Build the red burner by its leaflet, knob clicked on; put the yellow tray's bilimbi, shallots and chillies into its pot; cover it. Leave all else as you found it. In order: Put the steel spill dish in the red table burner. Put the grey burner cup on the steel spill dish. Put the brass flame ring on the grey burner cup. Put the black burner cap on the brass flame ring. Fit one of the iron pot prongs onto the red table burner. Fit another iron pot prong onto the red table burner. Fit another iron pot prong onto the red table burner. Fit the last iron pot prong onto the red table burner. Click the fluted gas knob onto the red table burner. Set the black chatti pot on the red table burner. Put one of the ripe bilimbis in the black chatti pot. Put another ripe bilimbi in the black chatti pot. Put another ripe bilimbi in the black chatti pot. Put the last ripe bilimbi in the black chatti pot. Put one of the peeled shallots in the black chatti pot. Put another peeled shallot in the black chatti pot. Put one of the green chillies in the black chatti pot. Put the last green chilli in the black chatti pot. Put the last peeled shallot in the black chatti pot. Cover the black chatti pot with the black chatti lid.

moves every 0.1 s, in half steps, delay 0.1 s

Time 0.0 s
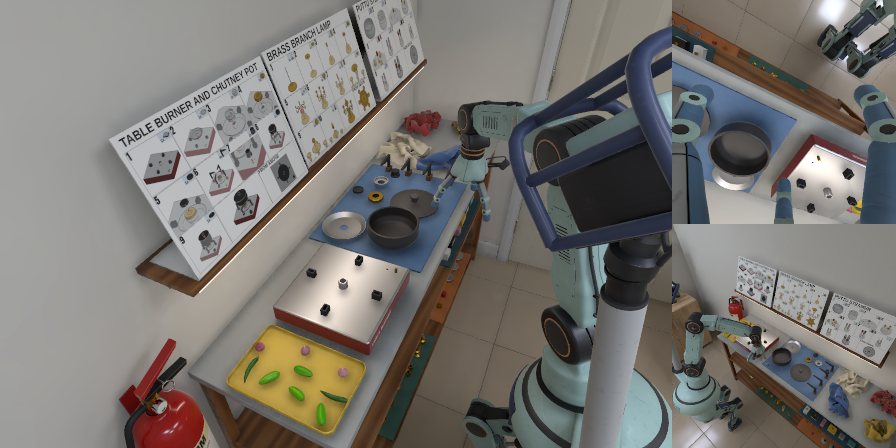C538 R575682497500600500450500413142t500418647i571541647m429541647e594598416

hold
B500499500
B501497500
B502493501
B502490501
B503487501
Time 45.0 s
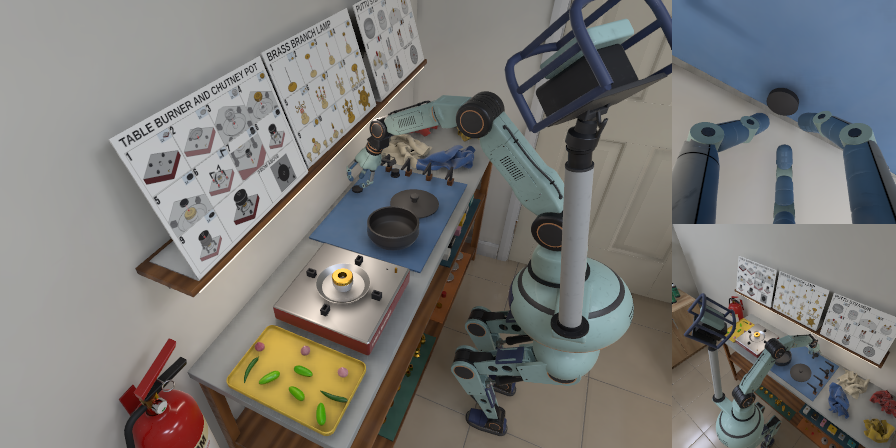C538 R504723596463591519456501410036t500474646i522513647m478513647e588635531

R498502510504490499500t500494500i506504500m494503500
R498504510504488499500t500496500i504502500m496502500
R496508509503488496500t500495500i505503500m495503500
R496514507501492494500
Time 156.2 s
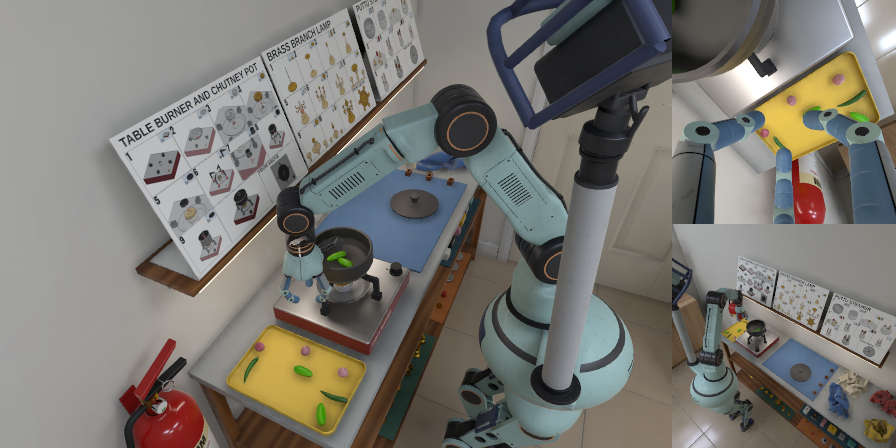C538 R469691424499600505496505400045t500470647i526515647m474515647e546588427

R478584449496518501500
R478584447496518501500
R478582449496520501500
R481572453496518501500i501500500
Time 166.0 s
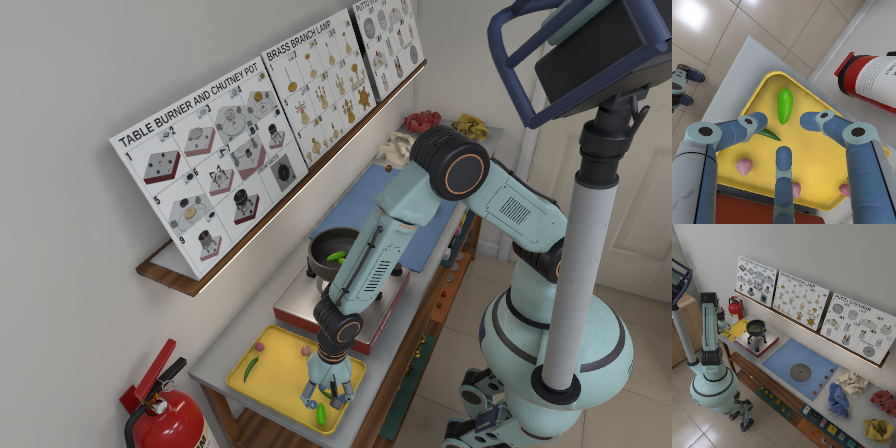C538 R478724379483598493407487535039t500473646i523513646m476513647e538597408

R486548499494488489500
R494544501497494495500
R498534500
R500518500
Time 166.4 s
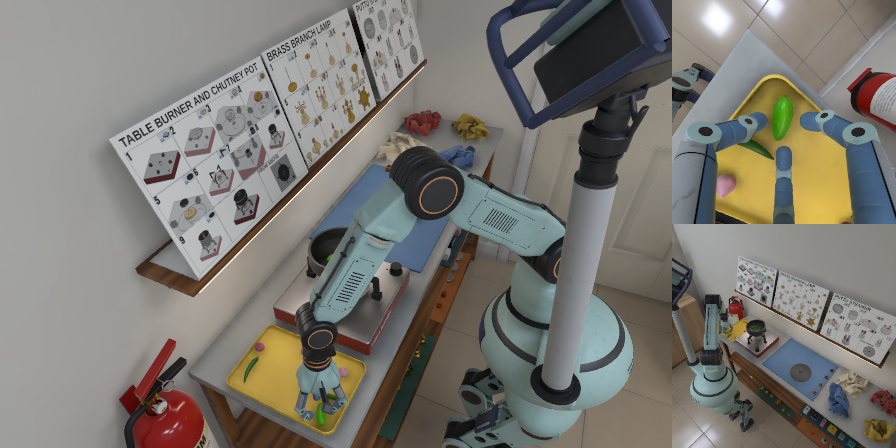C538 R474734379494599488404497527039t500473646i523513646m476513647e530606408

hold
hold
Rt500505500i495497500m505497500
Rt500511500i490494500m510494500
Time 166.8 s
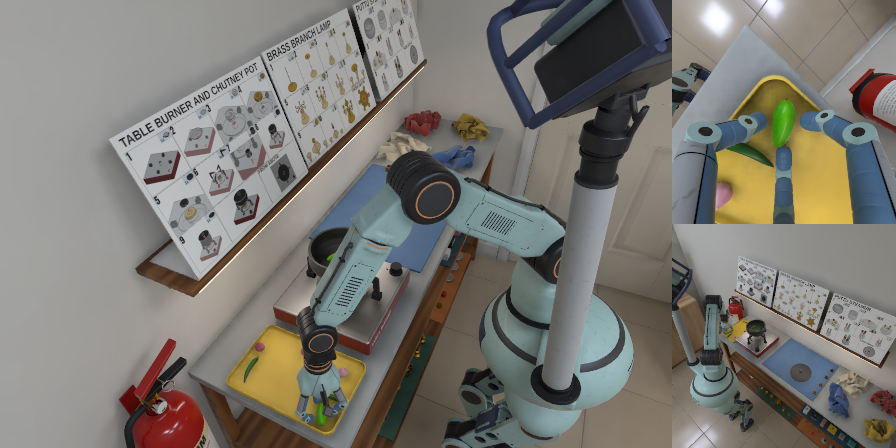C538 R474736379493599488404497527038t500473646i523513646m476513647e529607408

Rt500511500i490494500m510494500
Rt500506500i495498500m505497500
Rt500503498i495497497m505497497
Rt500507496i490494494m510494494
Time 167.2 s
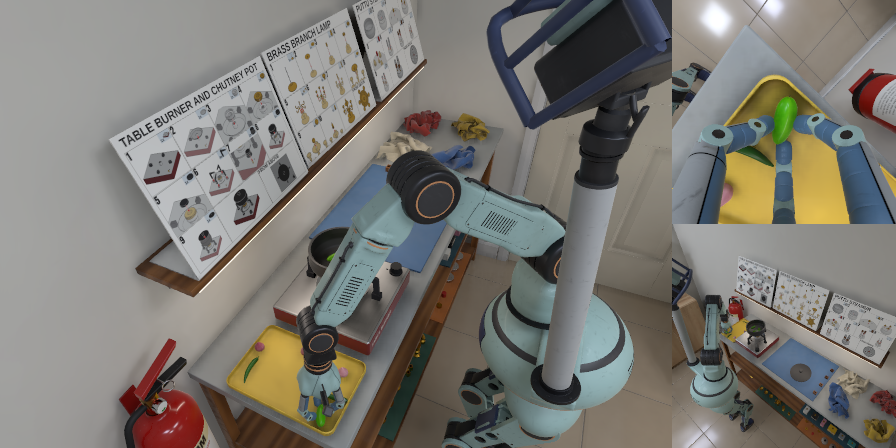C538 R474736379493599488404497527023t500481647i517510647m483510648e529607408

Rt500509495i488492493m513492492
Rt500509495i491493494m510493494
Rt500511495i492492495m509493495
hold
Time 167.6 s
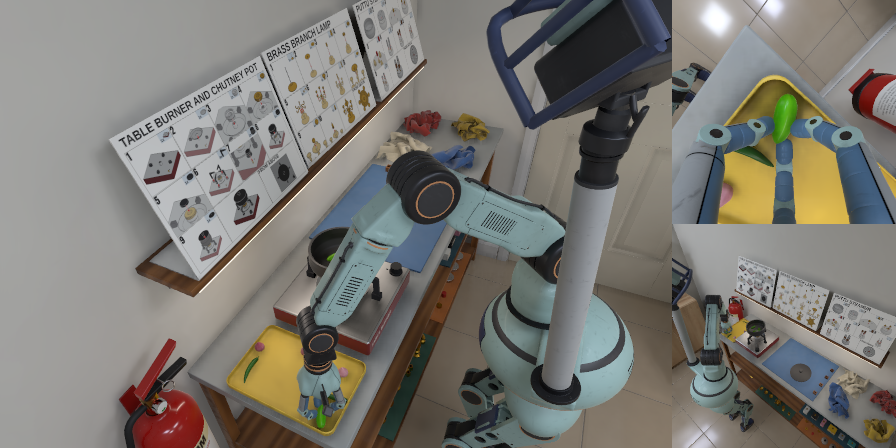C538 R474736379493599488404497527017t500481646i512509645m487508645e529607408

Ri493492496
R500496500
R502472500
R501446506500496500500
R504430531500488500500
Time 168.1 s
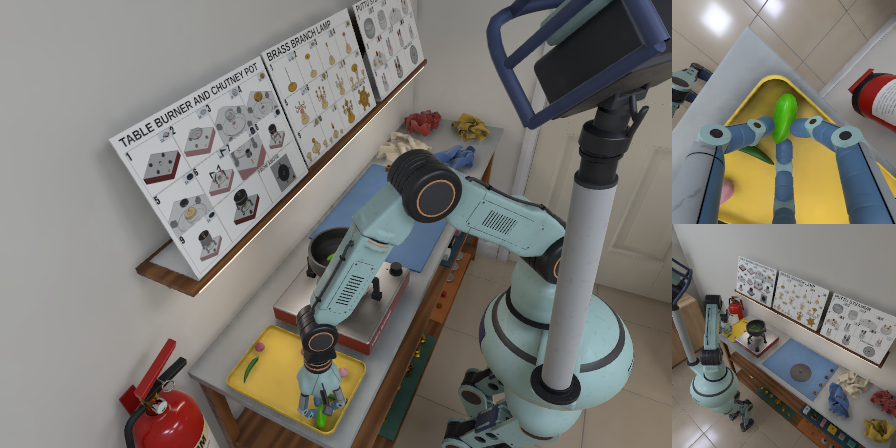C538 R474733379493599488404497527017t500481646i513508645m487508645e531605409

R509424557502478502500t500512495i494491496m507493496
R509420573502472502500
R511422578502470502500
R511426576502470502500
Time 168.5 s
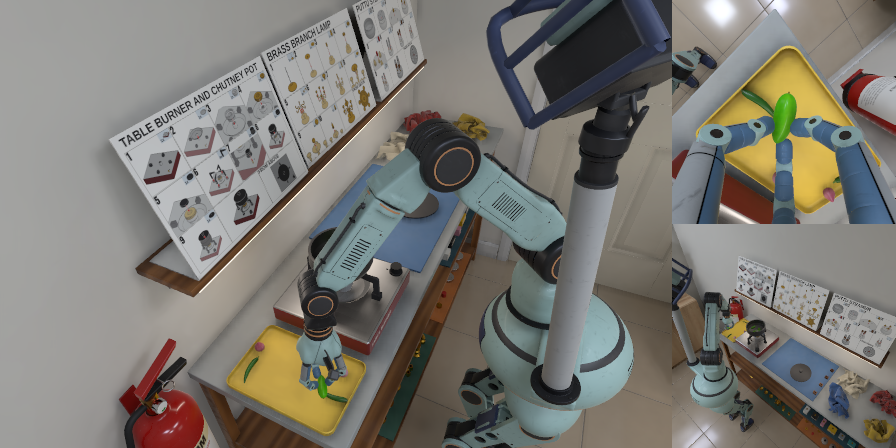C538 R476717389493599487401495512017t500481646i513508645m487508645e539594416

R511422578502470502500
R510422580504470503500
R510422580504470503500
R511424578504470503500i494490495m506492496
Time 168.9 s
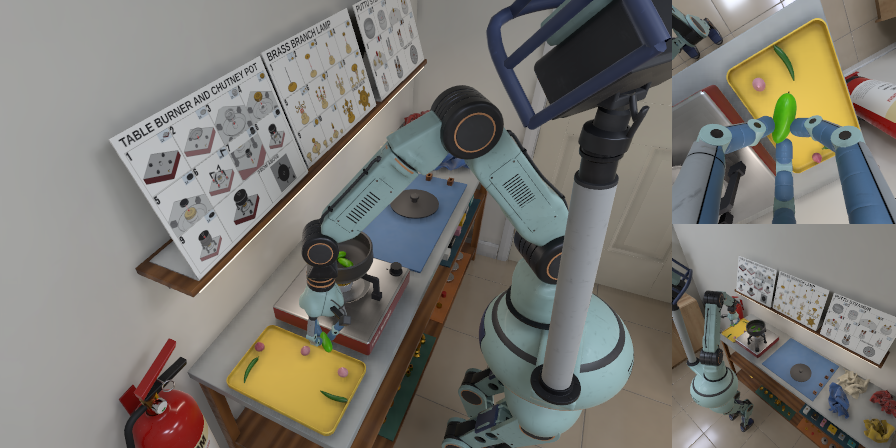C538 R478700406493599487401492490017t500481646i513508645m487508645e550585425

R510424580504468503500
R511428584502468502500
R511438588501466504500
R512460599503462505500
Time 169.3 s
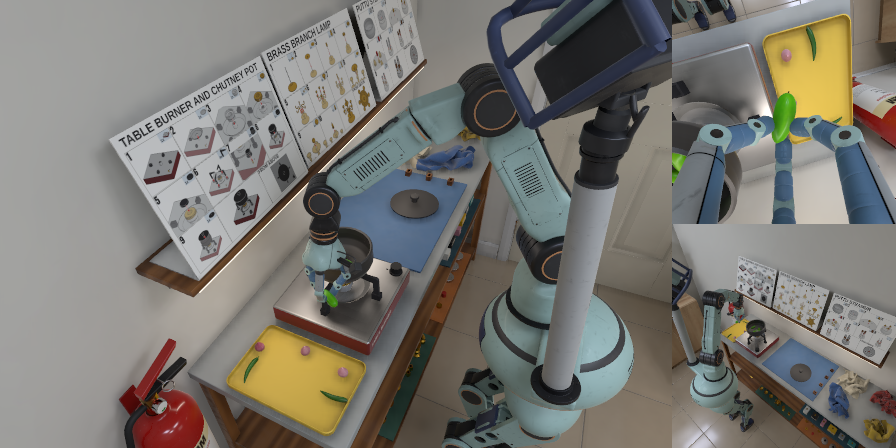C538 R481684424493599486406489467017t500481646i513507645m487507645e560579432

R513484605505460505500
R515498607503460505500i495491496m505493497
R516508603503460505500
R511540568504474503500
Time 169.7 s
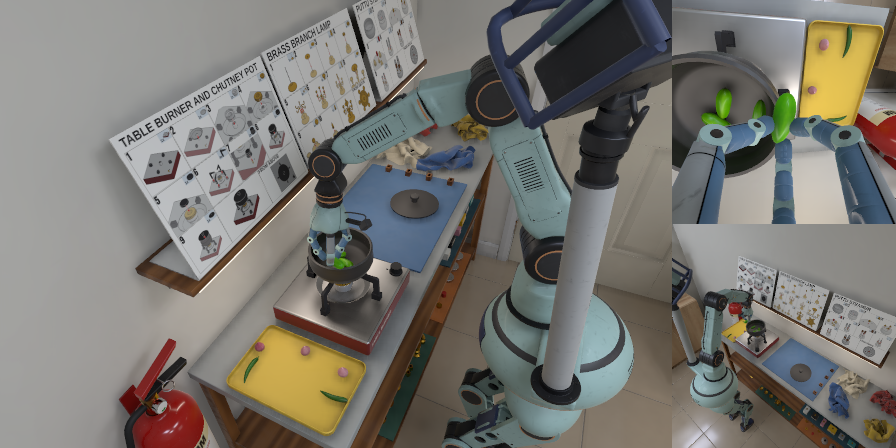C538 R484678446493599486421486441017t500481646i513507645m487507645e564578438

R502568529502488500500
R500568508
R500552500t500510496i496494498m504494498
R500526498t500503498i499498499m501498499
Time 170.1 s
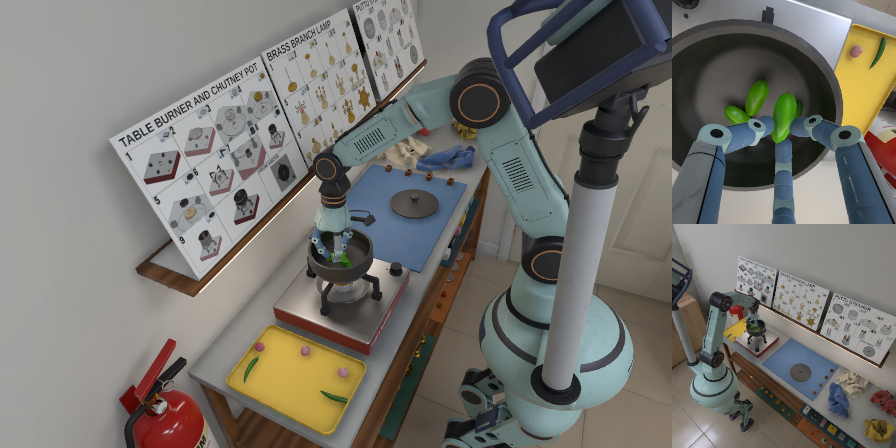C538 R485690456494599486429485431017t500481646i513507645m487507645e559581443

R502508500502500500500t500499500i501500500m499501500
R500500500t500497500i503501500m497502500
Rt500496500i504502500m495502500
Rt500495500i507504501m493504501
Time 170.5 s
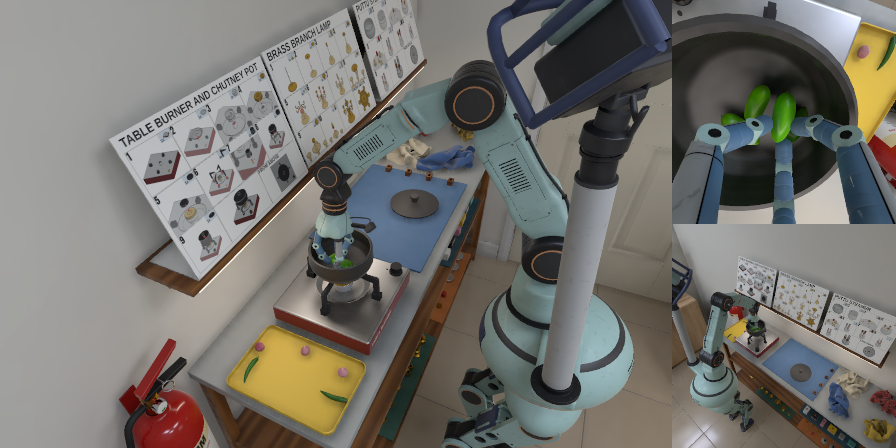C538 R485693456493599487429486431021t500479647i514508645m486508646e557582443

Rt500497500
Rt500499500
hold
hold
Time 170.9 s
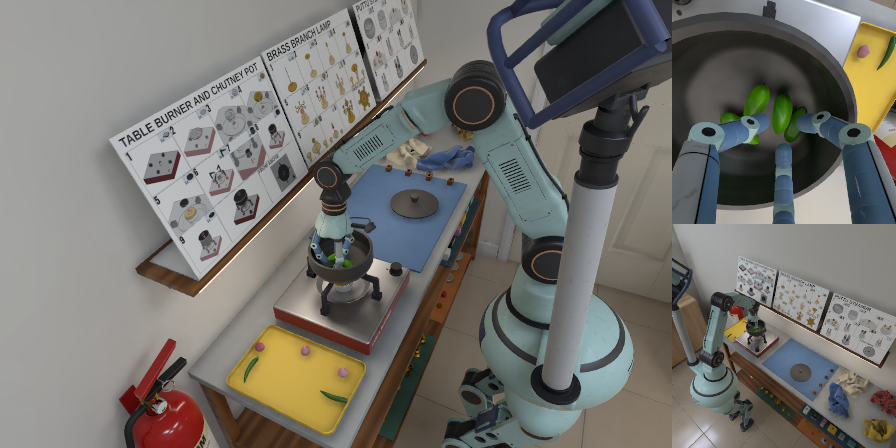C538 R485693455493599487429486431033t500475647i521512646m479512646e557582443

R500476500
R500450498
R500436488
R500438471502500498500i501501500m499501500
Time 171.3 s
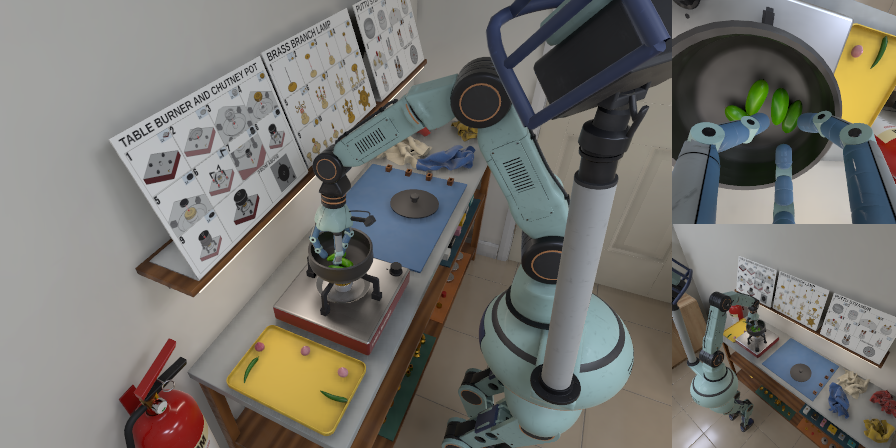C538 R485688455493599487429486431034t500475647i521512646m479512646e560581442

R498460438505500497500
R499486406507500497500t500499500i501501500m499501500
R499506396507500495500
R499520398507500495500
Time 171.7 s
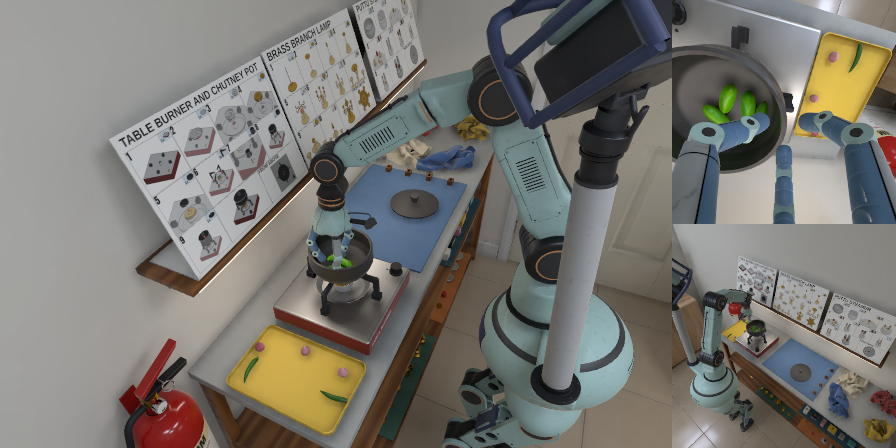C538 R485679440495599491429490430035t500474647i522513646m478513646e564577436

R499548414505500497500
R500574429502500498500
R500586441502500498500
R501592443502500498500
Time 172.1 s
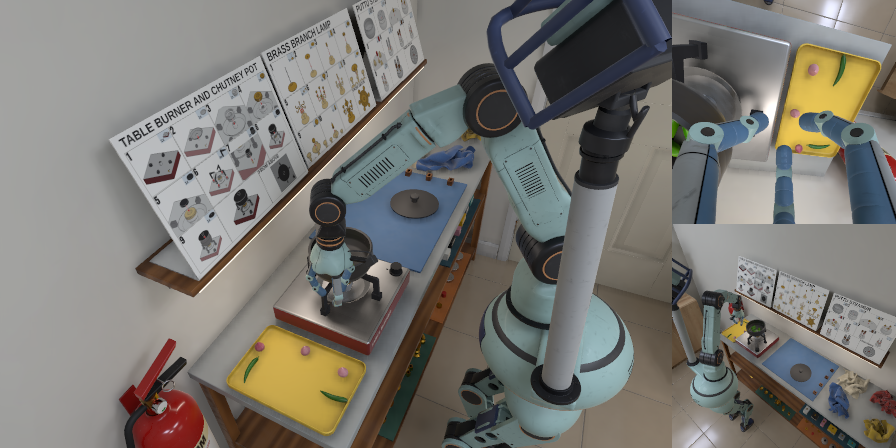C538 R485691422498600495429495430036t500474647i522513646m478513647e560579430

R501592445502500498500
R501590445504500499500
R501586447
R500578451502500498500
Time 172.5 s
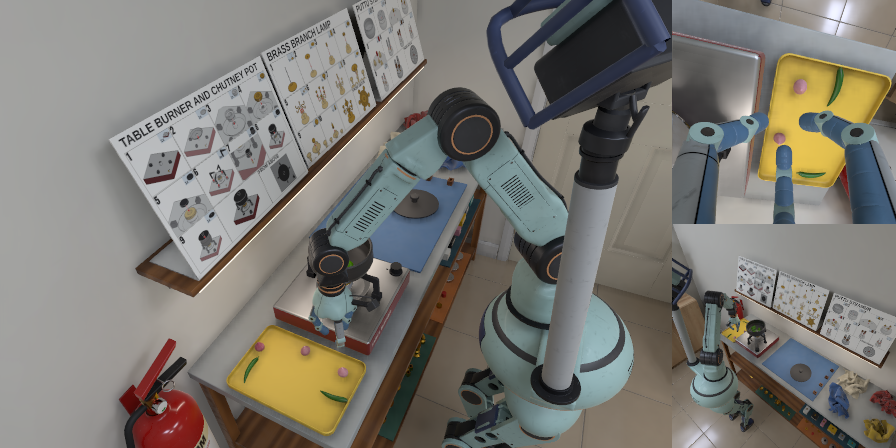C538 R485712410499600499429499430036t500474647i522513646m478513647e548587424

R501558465
R500538478
R500516490
hold
